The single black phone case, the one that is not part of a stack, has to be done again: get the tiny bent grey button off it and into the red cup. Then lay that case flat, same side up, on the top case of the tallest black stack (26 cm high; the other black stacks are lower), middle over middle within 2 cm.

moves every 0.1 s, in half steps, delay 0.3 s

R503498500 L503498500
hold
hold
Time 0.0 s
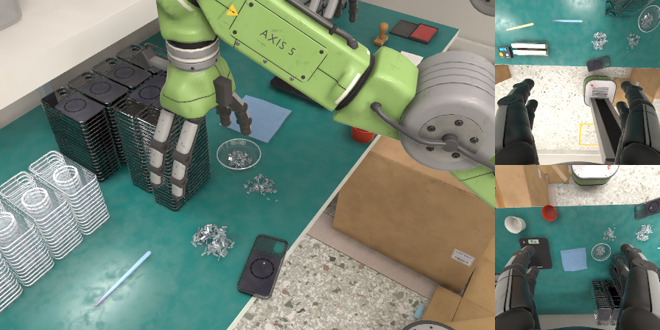C545 R546628486500600500442500419126t518426647i518574647m482574647r482426647e610584445 L486610370500600500558500581126t518574647i518426647m482426647r482574647e555575348

hold
L504498499
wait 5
R503502497 L503502500
R503510497e499510501 L503508500e496512501
R504518499e497520503 L504518499e496522501
R503528500e497530503 L504528499e496530501
R503538500e497538503 L501536499e496538501
R503546500e497546503 L501546499e496546501
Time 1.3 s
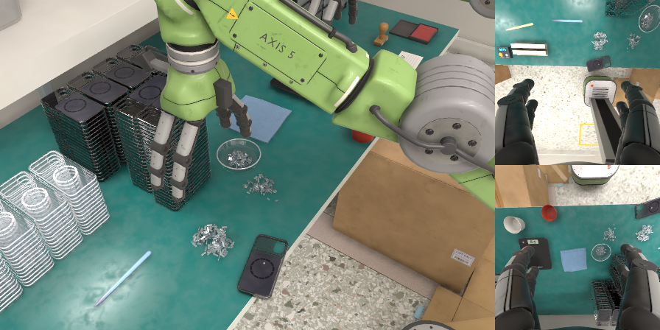C545 R546630486500600500442500419126t518426647i518574647m482574647r482426647e610585445 L486612371500600500558500581126t518574647i518426647m482426647r482574647e555576348

R503552500e499550501 L503552500e499552501
R503550500e499548501 L503550500e497550503
R504542499e497544503 L504542499e496546501
R503540497e497544503 L504542499e496546501
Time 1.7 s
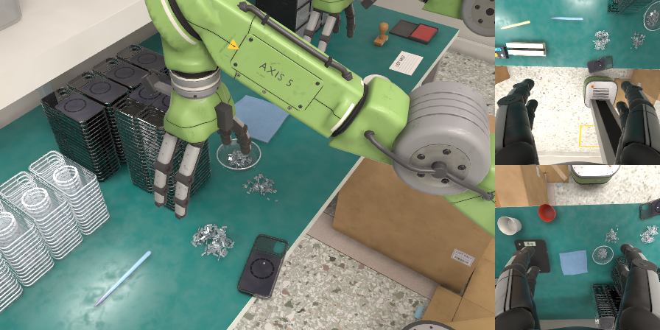C545 R546639486500600500442500419126t518426647i518574647m482574647r482426647e610593445 L486621370500600500558500581126t518574647i518426647m482426647r482574647e555585348

R501542499e497546503 L503542500e496544501
R503544500e497544503 L503542500e496544501
R503542500e499542501 L503542500e496544501
R503538500e497540503 L503540500e496542501
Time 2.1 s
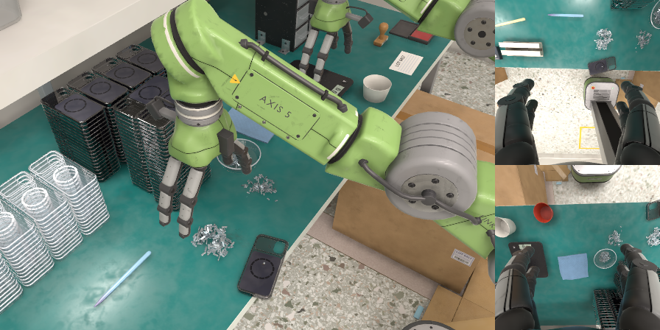C545 R546649486500600500442500419126t518426647i518574647m482574647r482426647e610603444 L486632370500600500558500581126t518574647i518426647m482426647r482574647e555595348

R503538500e497542503 L503538500e496540501
R504540499e499542501 L503540497e497542500
R504540499e499540501 L503538497e497542500
R501538499e497538503 L503538500e497540503
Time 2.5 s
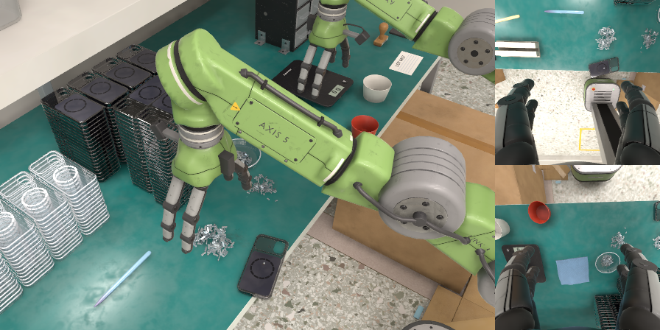C545 R546659486500600500442500419126t518426647i518574647m482574647r482426647e610613445 L486641371500600500558500581126t518574647i518426647m482426647r482574647e555605348

R501536499e497538503 L503536500e497538503
R501536499e497538503 L503536500e497538503
R503536500e497538503 L503534500e496538501
R503538500e497538503 L503538500e496540501
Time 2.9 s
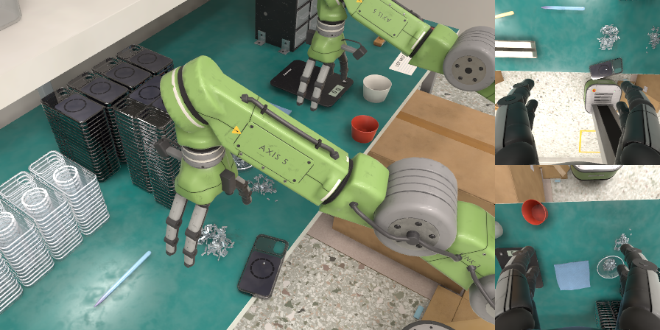C545 R547668486500600500442500419126t518426647i518574647m482574647r482426647e610622445 L486650371500600500558500581126t518574647i518426647m482426647r482574647e555613348

R503534500e497536503 L501534499e496538501
R503534500e499536501 L503534497e497538500
R503536500e499538501 L504534499e499538501
R503534497e499538501 L503534500e497536503
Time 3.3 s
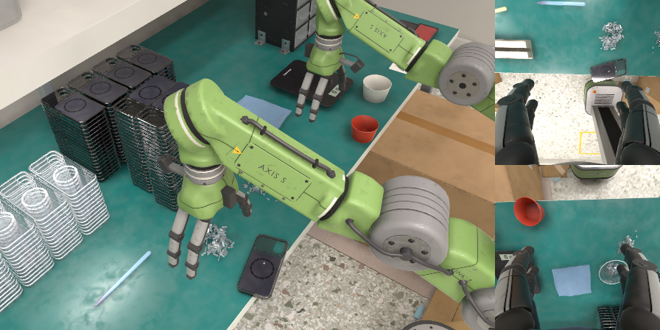C545 R546676486500600500442500419126t518426647i518574647m482574647r482426647e610630445 L486658371500600500558500581126t518574647i518426647m482426647r482574647e555622348

R503528497e497532503 L503528500e494532503
R503518500e494524503 L503518500e496524501
R503508500e497512503 L503508500e497510503
Re496502501 Le497504503
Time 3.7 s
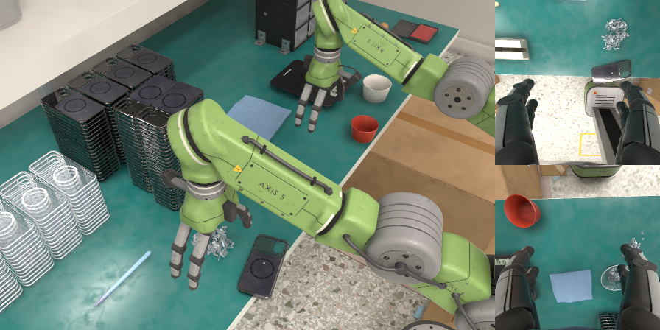C545 R547683486500600500442500419126t518426647i518574647m482574647r482426647e610638445 L486665370500600500558500581126t518574647i518426647m482426647r482574647e555630348

hold
hold
hold
R496502484500492500500t500504500i500496500m500496500r500504500 L504508510507504499500t500496500i500504500m500504500r500496500
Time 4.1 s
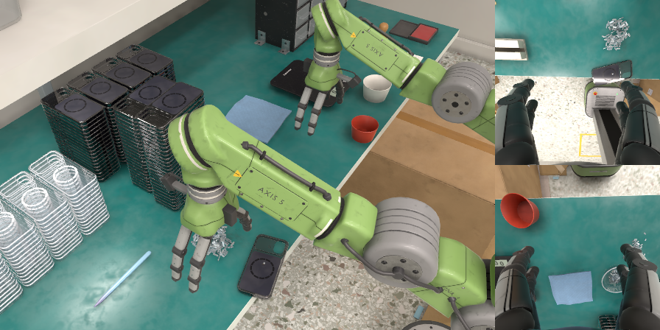C545 R546685486500600500442500419126t518426647i518574647m482574647r482426647e609641445 L486667371500600500558500581126t518574647i518426647m482426647r482574647e555633348

R488504467500482500500t500509500i500491500m500491500r500509500 L507514521513508496500t500490500i500510500m500510500r500490500
R482506450500474500500t500512500i500489500m500489500r500511500 L510520533520510494500t500488500i500512500m500512500r500488500
R476506439500470500500t500510500i500489500m500489500r500511500 L511522540525512495500t500490500i500511500m500511500r500489500
R471508428500468500500t500507500i500489500m500489500r500511500 L511524548531514495500t500493500i500504500m500504500r500496500
R470508421500468500500t500505500i500489500m500489500r500511500 L509524555535514496500t500499500
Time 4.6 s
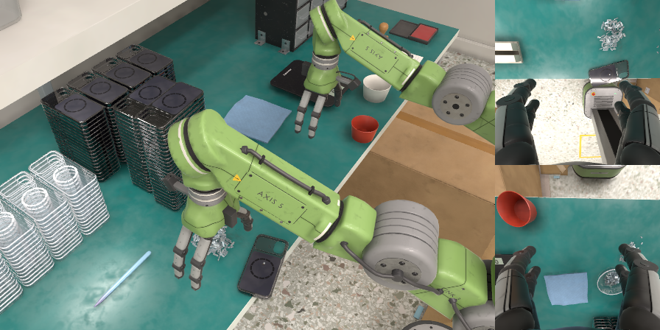C545 R545686483500600500447500415122t518431647i518569647m482569647r482431647e609642443 L487669373502600504561496579122t518569647i518431647m482431647r482569647e555634348

R468508419499468501500t500505500i500489500m500489500r500511500 L507522555538514499500t500496501i500515501m500515501r500485501
R468510419499468501500t500506500i500489500m500489500r500511500 L502516554538514502500t500504500i500502500m500502500r500498500
R468510419500468500500t500507500i500489496m500489496r500511496 L500512551538512505500t500499500i500500499m500500499r500500499
R468508419500466500500t500508500i500489491m500489491r500511491 L497510551538510507500t500500499
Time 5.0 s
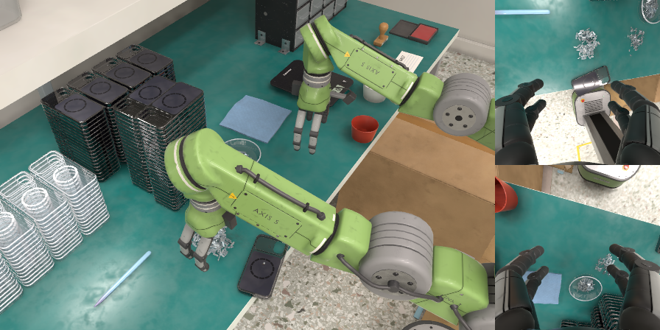C545 R539688467500600500468501405097t518442647i518555647m482555647r482445647e607643436 L489675384507596526568477570103t518559647i518440647m482440647r482560647e554640347

R468508419499468501500t500509499i500488485m500488485r500512485 L491506548540506509500
R470508421499468501500t500509495i500489487m500489487r500511487e482492467 L487502544540504512500
R470508421499468501500t500509492i500490492m500490492r500510492e478494469 L483500539538502516500e500526494
R468508419499468501500t500509488i500490497m500490497r500510497 L477498537537500517500
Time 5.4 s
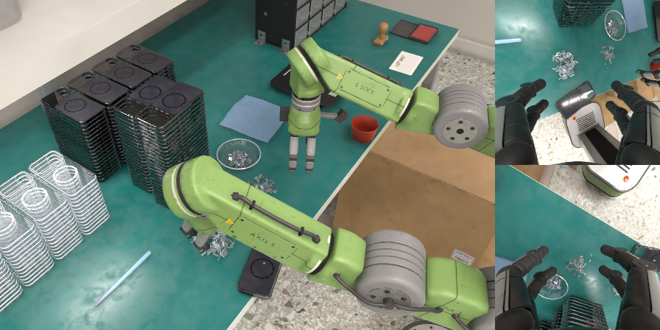C545 R531690450500600501493501400074t518450647i518540643m482540643r482460643e604644428 L488678396508586551575461554099t518559647i518443647m482443647r482557647e554649345

R468508419499468501500t500512488i500489499m500489499r500511499 L471494531535496521500
R470510421499466501500t500510492i500495500m500495500r500505500 L467494524534494523500
R468512422499466501500t500508496i500495500m500495500r500505500 L463492517532490524500
R468514422499468501500t500506499i500496500m500496500r500504500 L460494508530486524500
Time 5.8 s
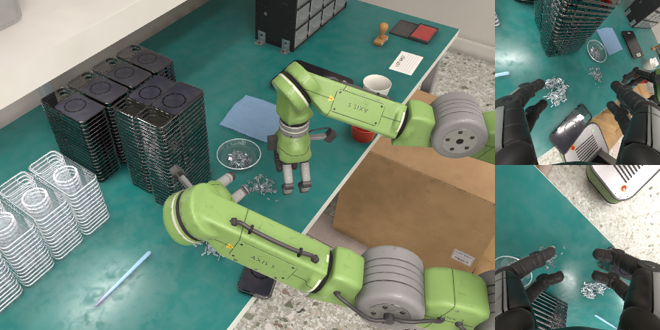C545 R524692432500600500518500402048t518463639i518527631m482527631r482473631e599643421 L483677406502569572580456541100t518558647i518442646m482442646r482558646e555656344

R469516423500468503500t500505500 L456496501527484527500
R471518425500468503500t500507500 L452496494522482528500
R475520432500468503500t500506500 L452498485520478528500
R478522443499468501500t500505500 L451500478518474527500
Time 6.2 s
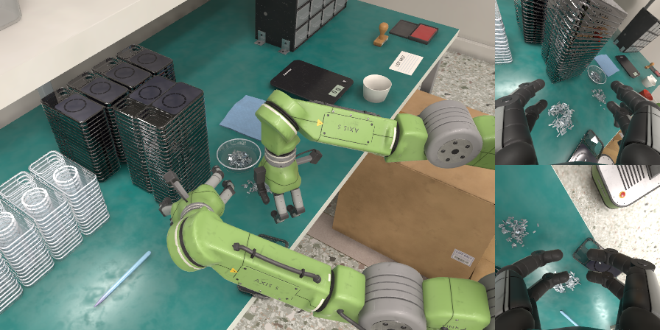C545 R516695414501600500542499409029t518474631i518520630m482520630r482480630e593642413 L475676410486550586585461536100t518558647i518442646m482442646r482558646e557664342

R482524453499468501500t500502498i500495498m500495498r500505498 L449504468514472528500
R486524463500468503500t500501500i500500501m500500501r500500501 L449508463510470527500
R492522474500468503500i500501501m500501501r500499501 L452510454505468525500
R494518480499470501500 L454514447504468524500
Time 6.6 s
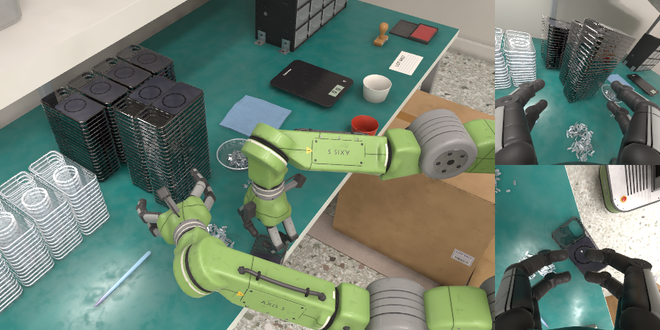C545 R510700399501600500563500422020t518481631i518517630m482517630r482483630e587641406 L463675407465532588585473544100t518558647i518442646m482442646r482558646e560671340

R497512489499482501500i500501500m500501500r500499500 L455520440500466523500
R500506494 L459522436497464520500
R501502499 L468524439496468516500
L476522447493472513500
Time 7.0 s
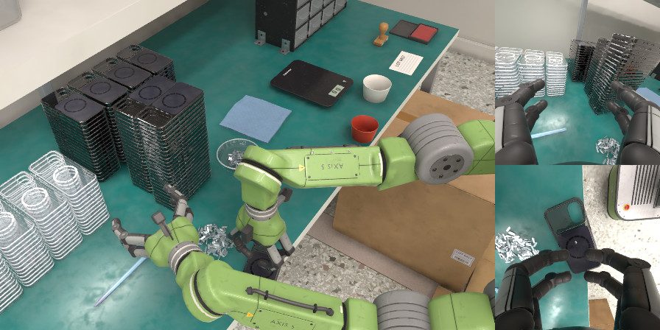C545 R507705392501600500580500439019t518482631i518517631m482517631r482483631e584640403 L451677397442519579578486561100t518558647i518442646m482442646r482558646e564677338

L483518457494476508500
L490512467496482507500
L496508482
hold
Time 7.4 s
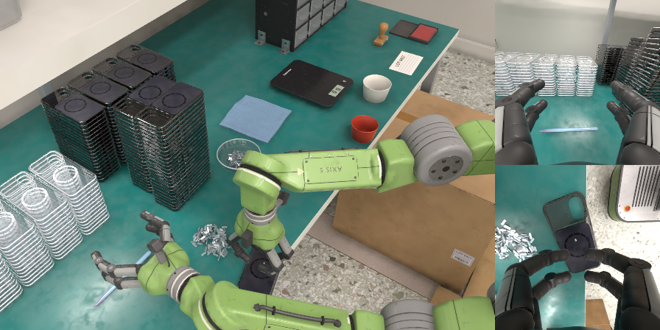C545 R507706391500600500581500441019t518482631i518517631m482517631r482483631e584640402 L443683384423514563563497578100t518558647i518442646m482442646r482558646e568681336

hold
L503496500
hold
hold
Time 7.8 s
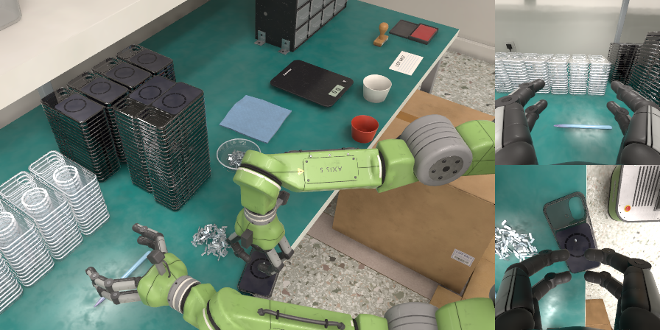C545 R507706391500600500581500441019t518482631i518517631m482517631r482483631e584640402 L441685379418512556557500582100t518558647i518442646m482442646r482558646e569682336

R506496500 L504496501
R507496501 L506496500
hold
L503496500
hold
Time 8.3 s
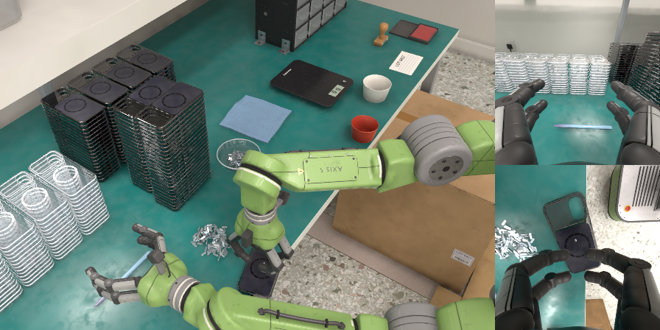C545 R507706391500600500581500441019t518482631i518517631m482517631r482483631e584641402 L441684379418512556557500582100t518558647i518442646m482442646r482558646e569682336

R503498500
R504508501
R503532506
R503546509
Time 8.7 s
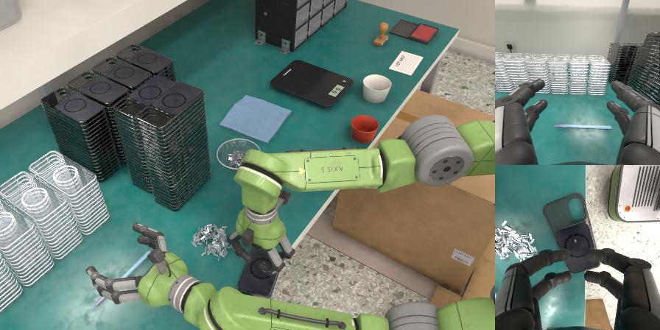C545 R507706391500600500581500441019t518482631i518517631m482517631r482483631e584641402 L441684379418512556557500582100t518558647i518442646m482442646r482558646e569682336

R501546507
R501536504
R503522500
R503512500
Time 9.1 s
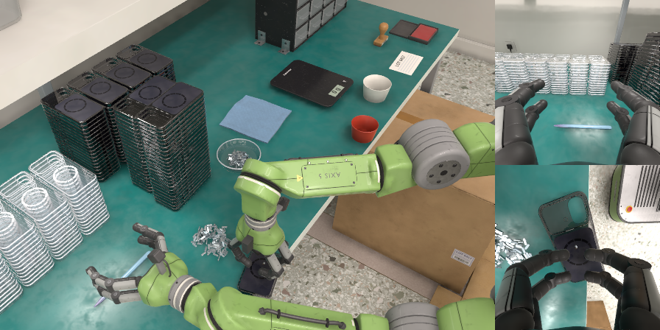C545 R507714392501600500581499441019t518482631i518517631m482517631r482483631e584643403 L441684379418512556557500582100t518558647i518442646m482442646r482558646e569682336

Re503512500 Le499514501
hold
hold
hold
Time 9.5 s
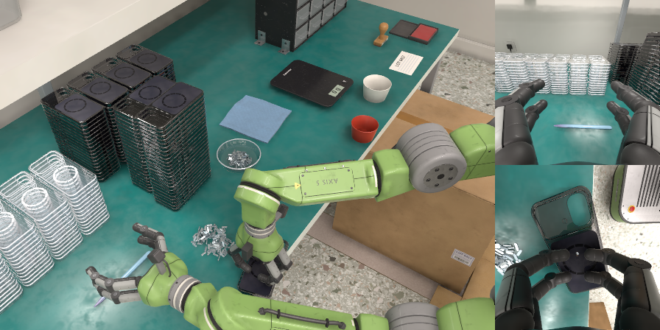C545 R507718393500600500581500441019t518483631i518517631m482517631r482483630e583646403 L441684379418512556557500582100t518558647i518442646m482442646r482558646e569682336

hold
R504500501
hold
R504502501
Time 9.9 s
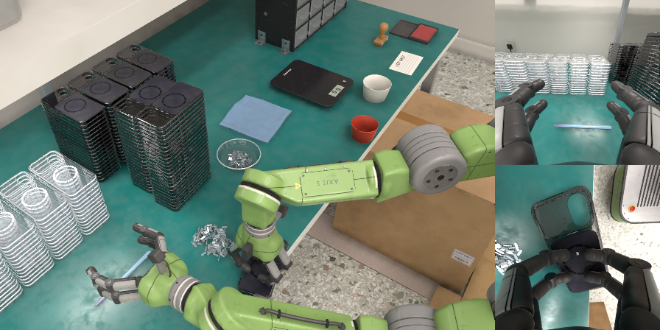C545 R507718393500600500581500441019t518483631i518517630m482517630r482483630e583646403 L441684379418512556557500582100t518558647i518442646m482442646r482558646e569684336

Ri500501500
Rm500501500
hold
hold
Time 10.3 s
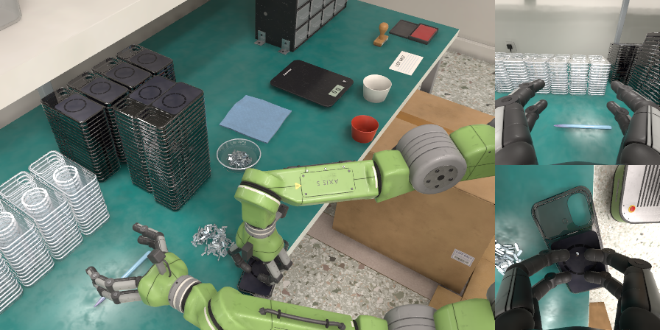C545 R507718393500600500581500441019t518483630i518517630m482517630r482483630e583647403 L441684379418512556557500582100t518558647i518442646m482442646r482558646e569684336

R506504500r500499501
Ri500500501m500500501
Rt500499501
R506506500
Rr500499501
Ri500501501m500501501
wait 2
R504506501t500505500i500496500m500495500r500505500
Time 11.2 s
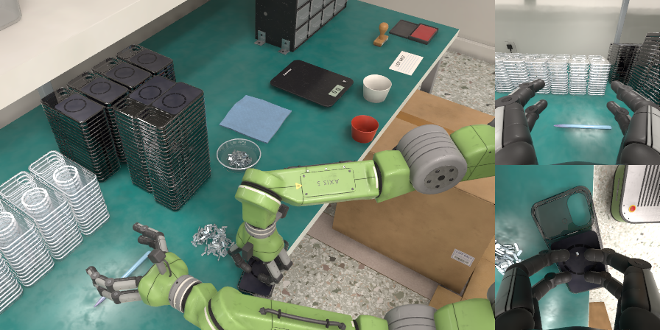C545 R507718393500600500581500441019t518482630i518517630m482517630r482483630e583647403 L441684379418512556557500582100t518558647i518442646m482442646r482558646e569684336

R504504501i500495500
R506502500
Rt500503500i500495500m500495500r500505500
Rt500503500i500496500m500495500r500505500
Ri500496500
Rt500503500i500496500m500496500r500504500
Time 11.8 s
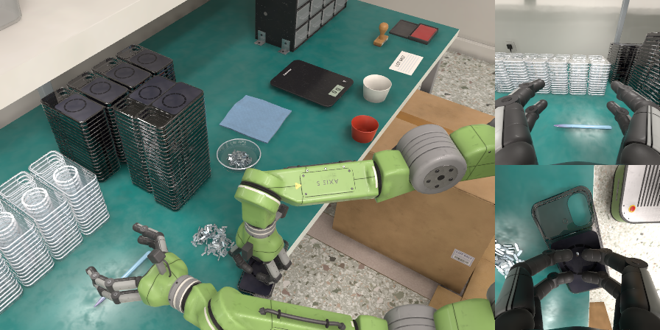C545 R507718393500600500581500441010t518487630i518513630m482513630r482487630e583647403 L441684379418512556557500582100t518558647i518442646m482442646r482558646e569684336

R503500500t500503501i500496501m500496501r500504501
Rt500504501i500496501m500496501r500504501
Rt500504500i500496500
Rt500500499i500498499m500498499r500502499
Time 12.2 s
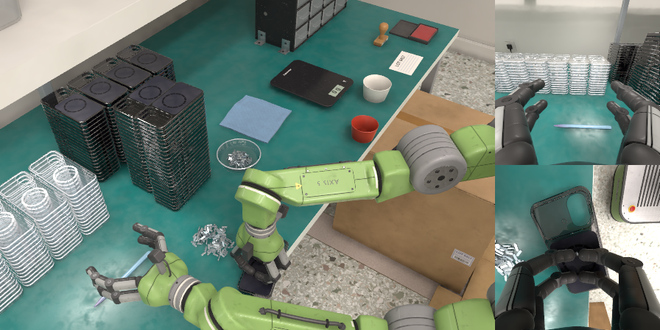C545 R507719393500600500581500441003t518490630i518509630m482508630r482492630e583647403 L441684379418512556557500582100t518558647i518442646m482442646r482558646e569684336

Rt500502497i500495496m500495496r500505496
hold
Rt500504498i500494497m500494497r500506497
hold
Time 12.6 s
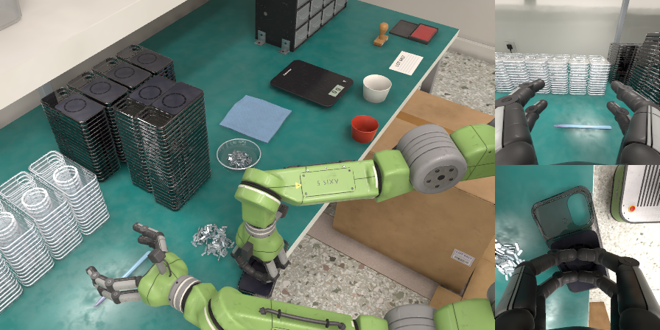C545 R507718393500600500581500441000t518492631i518507631m482507631r482493631e583646403 L441684379418512556557500582100t518558647i518442646m482442646r482558646e569684336

hold
R504492501
R504486501
R503480503e503502503
R506478509e503506506
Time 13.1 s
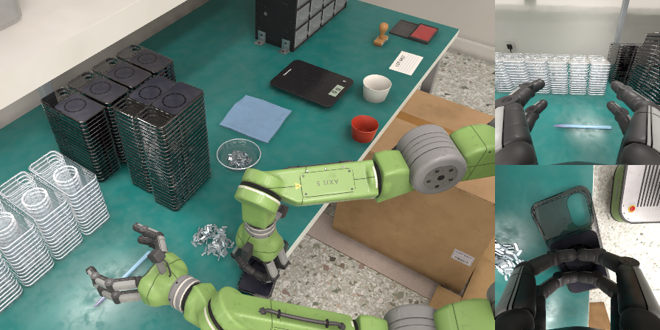C545 R507718393500600500581500441000t518492630i518507631m482506630r482494630e583647403 L441684379418512556557500582100t518558647i518442646m482442646r482558646e569684336

R510480527e507508516 L508498500499506499500
R514484548e511508526 L516498502497514500500
R519488571e512514533 L520500503496522499500
R522490588e515516541 L527502504496528499500
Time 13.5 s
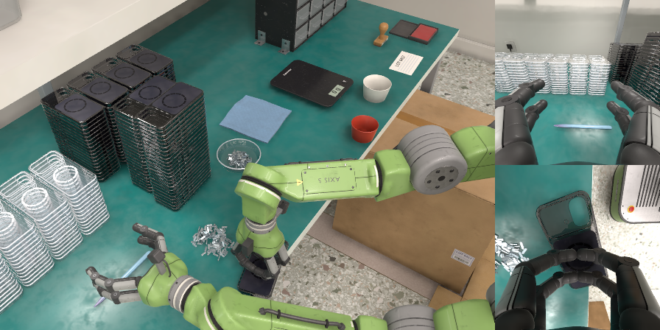C545 R507715394500600500581500441000t518492631i518506631m482506631r482494631e584647404 L441684379418512556557500582100t518558647i518442646m482442646r482558646e569684336

R529492595e522512545 L534502503496528499500e490500493
R537492598 L541502505494528500500e490504490
R547492597 L548502506494530500500
R554492592501498499500 L554504509496530499500
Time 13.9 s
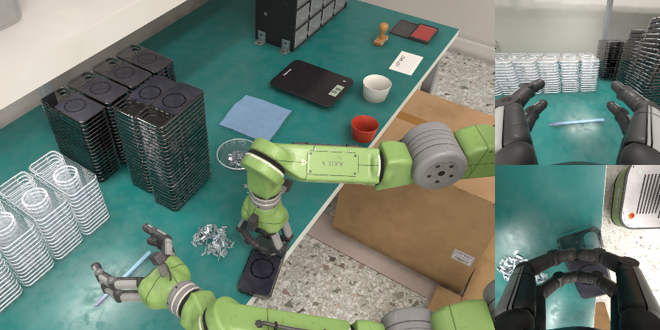C545 R510712408500600500581500441000t518492631i518507631m482506631r482494631e588651411 L445685380428515568568501573100t518558647i518442646m482442646r482558646e568683334

R560490587 L559504509494530497500
R563490587 L566506510494530497500
R566492587 L568506512496530499500
R564492585e542498531 L568508512496530499500e501502499
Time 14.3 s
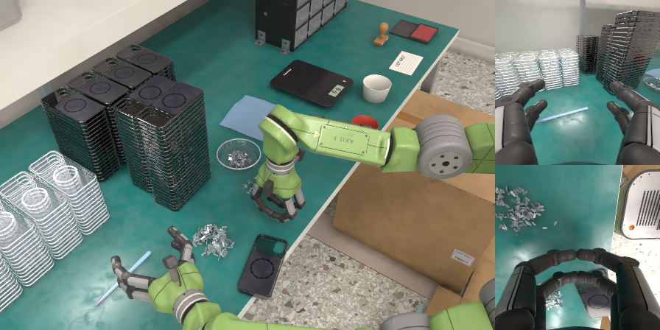C545 R519711429499600500581500442000t518492631i518506631m482506631r482494631e597655420 L455686382443518580582503557100t518558647i518442646m482442646r482558646e568684332

R564492585 L568506512494530497500
R564492585 L568508512494530497500
R564492585 L569510513494530497500
R564490585 L568510515494530497500
